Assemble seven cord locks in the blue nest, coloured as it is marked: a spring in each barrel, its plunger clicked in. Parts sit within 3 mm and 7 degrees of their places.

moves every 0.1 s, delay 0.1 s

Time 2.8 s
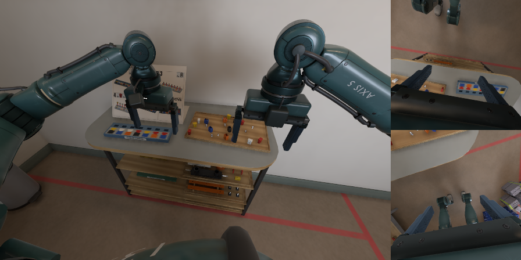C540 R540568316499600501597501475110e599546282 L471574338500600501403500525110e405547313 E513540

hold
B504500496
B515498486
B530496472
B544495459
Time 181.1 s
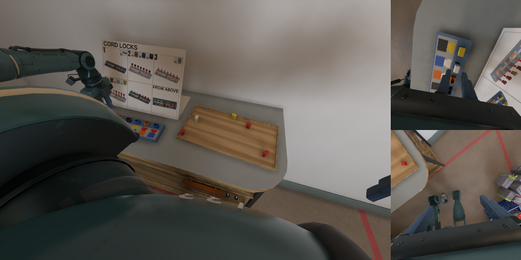C548 R584566262500600501577501436110e625530201 L405611379500600500525500597024e393532309 E540548

L540500486499482500500e499503499
L549501485500478500500
L558500485500475500500
L561500487499473500500
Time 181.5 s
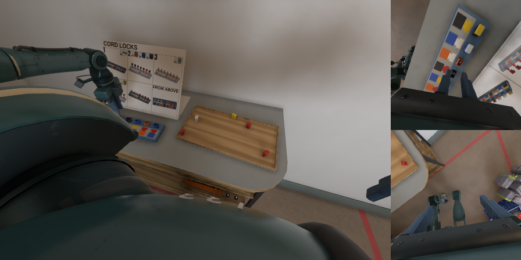C548 R584566262500600501577501436110e625530201 L421609374500600500500500600024e392532308 E540548

L564500490499472500500
L566500493499471500500
L566500497499471500500
L566500500500470500500
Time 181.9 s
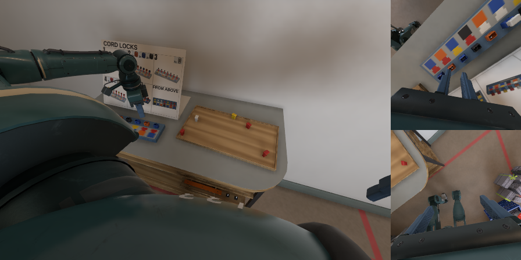C548 R584566262500600501577501436110e625530201 L447609370499600500461500592024e397536317 E540548

L566500504500471500500
L565500508500471500500
L561501511500472500500
L556500512500475500500e545514527
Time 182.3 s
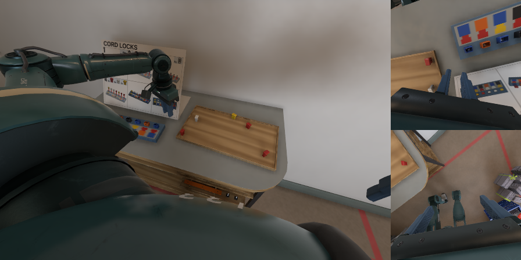C548 R584566262500600501577501436110e625530201 L474610372499600500427500568024e412546331 E540548

L549500513500478500500
L543500513501481500500
L531504510501485500500
L522507508501489499500
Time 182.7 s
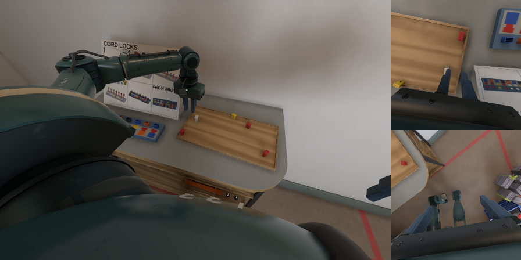C548 R584566262500600501577501436110e624530201 L496610377499600500409500541024e430551341 E540548

L514511506500494499500
L508513503500497500500
L503511501
L500508500
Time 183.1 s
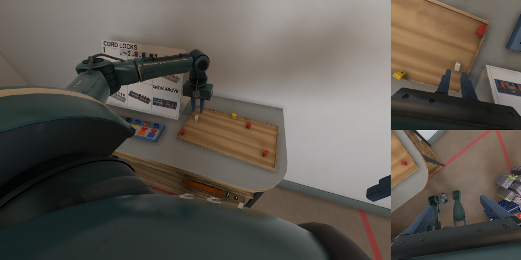C548 R584566262500600501577501436110e625530201 L502614379500600500405500530024e437554343 E540548

L500504500
L500502500
hold
hold
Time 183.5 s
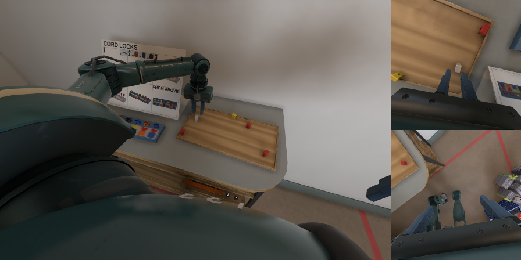C548 R584566262500600501577501436110e625530201 L503616379500600500405500530024e437555343 E540548

hold
L497505497500499500500
L495509495
L495511496500499500500
L498510499
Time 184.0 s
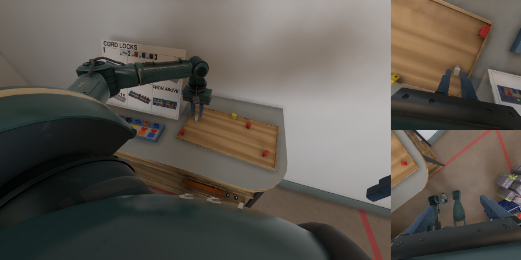C548 R584566262500600501577501436110e625530201 L501618378500600500404500529024e436555342 E540548

L500508500
L501506500
L500504500
hold
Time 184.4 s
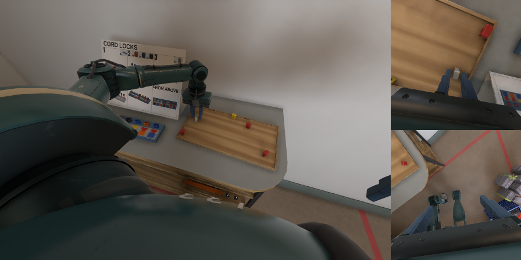C548 R584566262500600501577501436110e625530201 L501622378500600500404500529024e436556342 E540548

hold
L500500500500500500476
hold
hold
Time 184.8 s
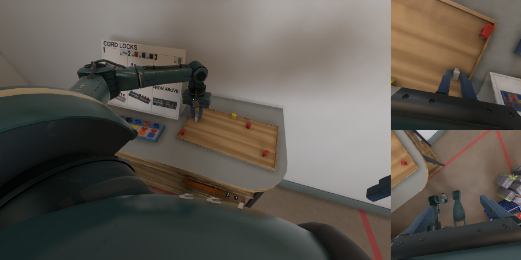C548 R584566262500600501577501436110e625530201 L501622378500600500404500529018e436557342 E540548

hold
L500499500
L500495500
L500489500
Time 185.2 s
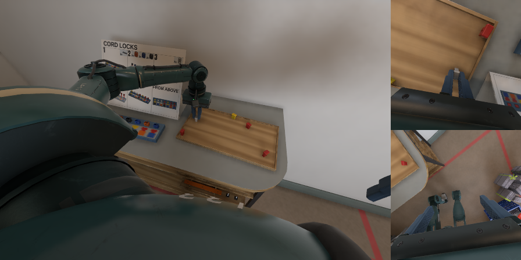C548 R584566262500600501577501436110e625530201 L501622378500600500404500529013e436557342 E540548

L500482500
L500478500
L500480500
L500486500
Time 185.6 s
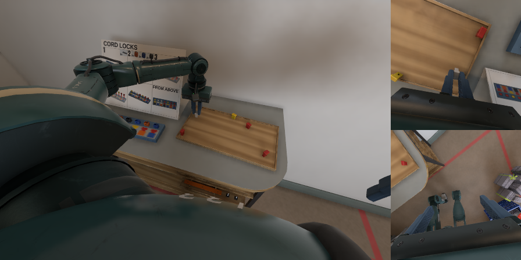C548 R584566262500600501577501436110e625530201 L501614378500600500404500529013e435554342 E540548

hold
L500497500
L500500500
hold
L499500500
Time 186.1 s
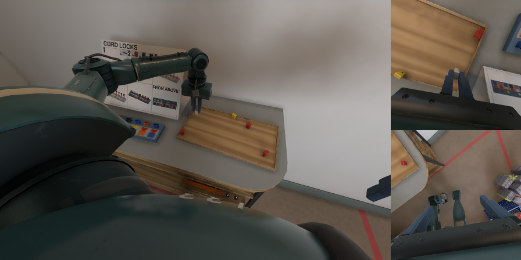C548 R584566262500600501577501436110e625530201 L501611378500600500404500529013e435553342 E540548

L495496499500502500500
L489492498500506500500
L479489497500511500500
L470490496500516500500
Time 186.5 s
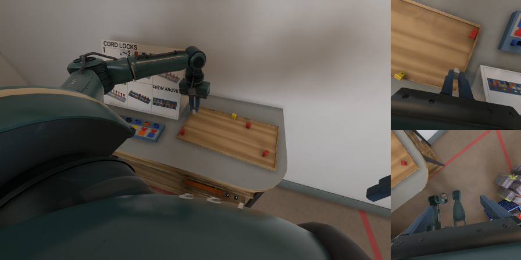C548 R584566262500600501577501436110e624530201 L498609377500600500406500534013e433552342 E540548

L458492495500521500500
L450494495499525500500
L443496495499529499500
L438499496499532499500
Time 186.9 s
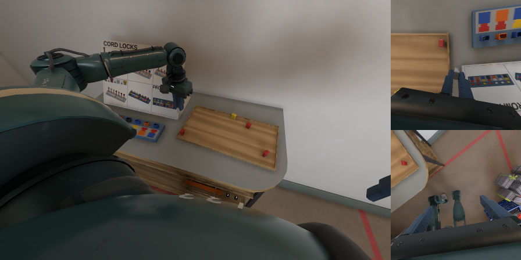C548 R584566262500600501577501436110e625530201 L480606376500600500422500562013e419548336 E540548

L435500497500533500500
L435500499500533500500
L436500500500533500500
L435500502501533500500
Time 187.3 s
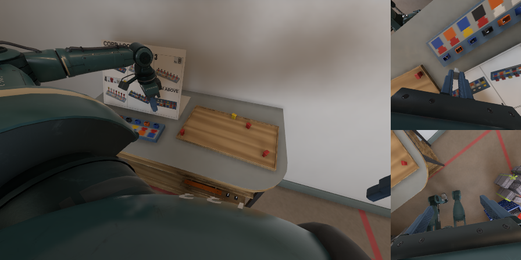C548 R584566262500600501577501436110e625530201 L453606375500600500459500591013e403540323 E540548

L438500503501532500500e479487472
L442500504500530500500
L450500504500527500500
L457501504500523501500
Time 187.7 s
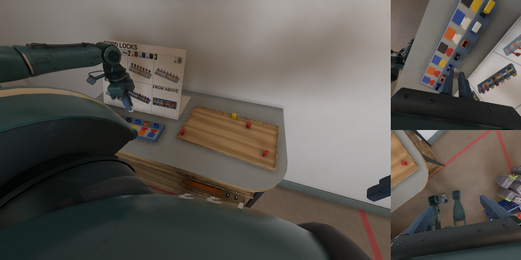C548 R584566262500600501577501436110e625530201 L428605376500600500502500600013e394534312 E540548

L466504504501517501500
L476508503501512500500
L485511502500508500500
L492512501500505500500
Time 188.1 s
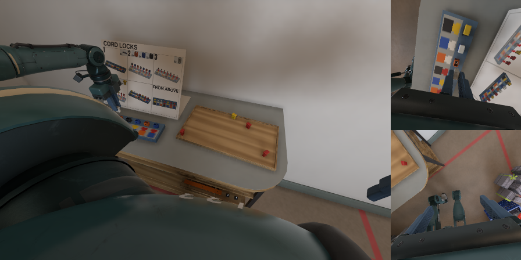C548 R584566262500600501577501436110e625530201 L415608377500600500525500597013e392532308 E540548

L497511501
L499508500
L501504500
L501502500
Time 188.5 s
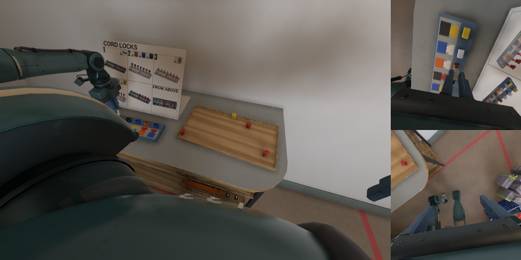C548 R584566262500600501577501436110e625530201 L413612377500600500528500596013e392532309 E540548

hold
hold
hold
L499502500
L499504500
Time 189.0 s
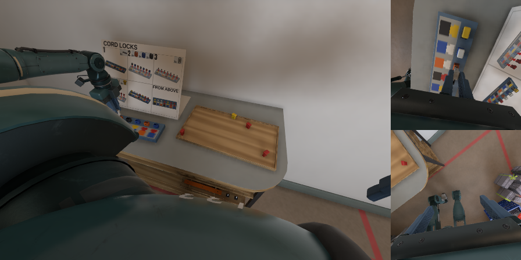C548 R584566262500600501577501436110e625530201 L414612377500600500527500596013e393532309 E540548

L500506500
L500506500
L500507500
L500507500
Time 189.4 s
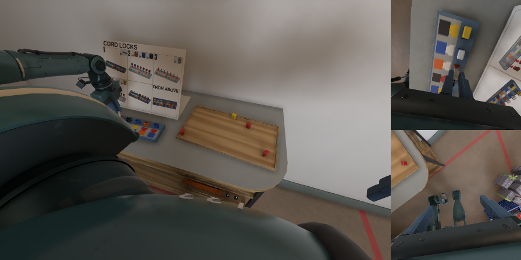C548 R584566262500600501577501436110e625530201 L413614377500600500527500596013e393533310 E540548

L500507500
L500507500
L500507500
L500506500
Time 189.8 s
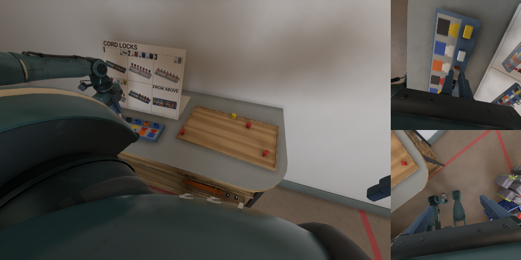C548 R584566262500600501577501436110e625530201 L414618377500600500528500596013e393533311 E540548

L500505500
L500504500
L500501500
L500498500
L500495500500501500500
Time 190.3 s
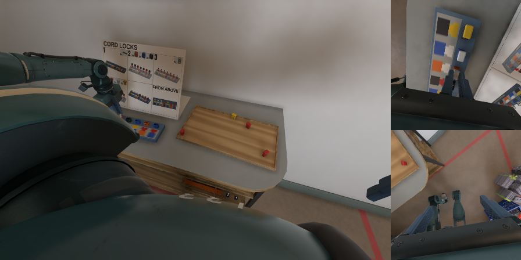C548 R584566262500600501577501436110e624530202 L413618378500600500527500596013e393533311 E540548

L500493500
L500495500
L500498500
L500499500
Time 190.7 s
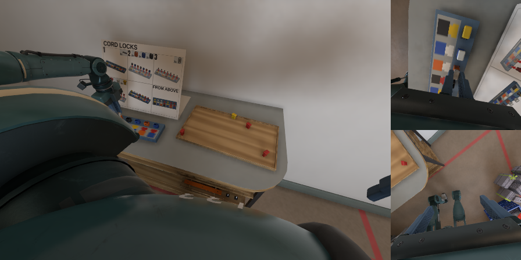C548 R584566262500600501577501436110e624530201 L413616377500600500528500596013e393533310 E540548

hold
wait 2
L500503500
L500506500
L500506500
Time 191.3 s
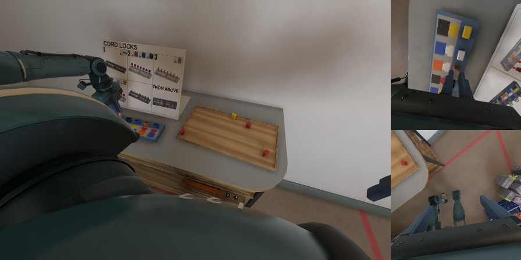C548 R584566262500600501577501436110e625530201 L414616377500600500528500596013e393533310 E540548

L500504500500500500515
L500502500500500500511
hold
hold
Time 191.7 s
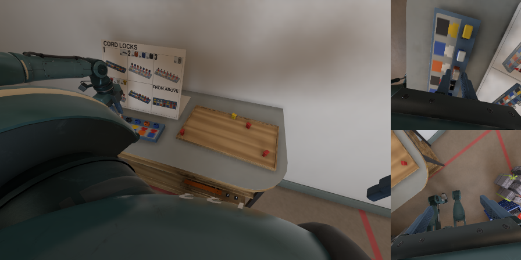C548 R584566262500600501577501436110e625530201 L414618377500600500528500596024e393533311 E540548

L500499500
L500494500
L501488500
L505482499
L512479499500501500500
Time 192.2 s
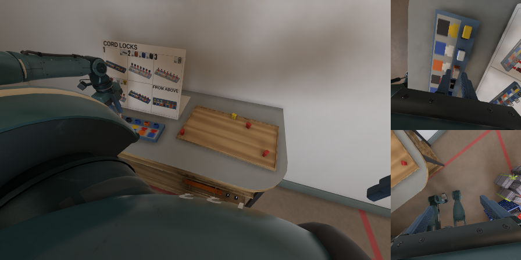C548 R584566262500600501577501436110e625530201 L414615377500600500528500596024e393533310 E540548

L521485498500503500500
L531494497499505500500
L543500496499506500500
L552501496500507500500
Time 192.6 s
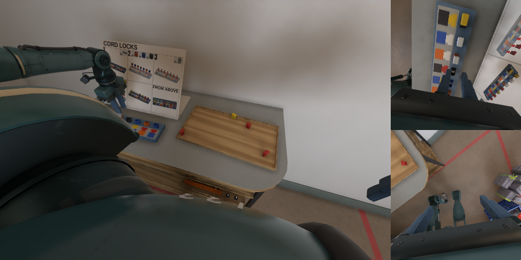C548 R584566262500600501577501436110e625530201 L422609377500600500532500595024e393532310 E540548

L560500495500508500500
L563500494500508500500
L565501494500509500500
L566500495500509500500
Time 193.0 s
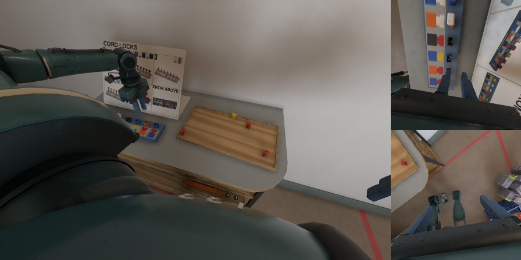C548 R584566262500600501577501436110e625530201 L445609375500600500542500591024e399537318 E540548

L567500495500509500500
L566500495500509500500e536518530
L566500494500509499500e542515530
L565500495500509499500e544513527
